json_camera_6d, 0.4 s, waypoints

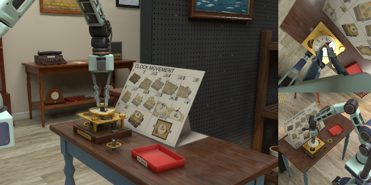R -147 33 1174, 0 98 20, 99 -3 15, 17. Base. Camera 395, 1 -98 -19
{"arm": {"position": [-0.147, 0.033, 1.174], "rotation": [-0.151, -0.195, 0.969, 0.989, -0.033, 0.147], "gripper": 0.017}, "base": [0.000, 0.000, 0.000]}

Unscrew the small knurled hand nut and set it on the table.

{"arm": {"position": [-0.146, 0.033, 1.174], "rotation": [-0.870, -0.101, 0.482, 0.493, -0.172, 0.853], "gripper": 0.012}, "base": [0.000, 0.000, 0.000]}
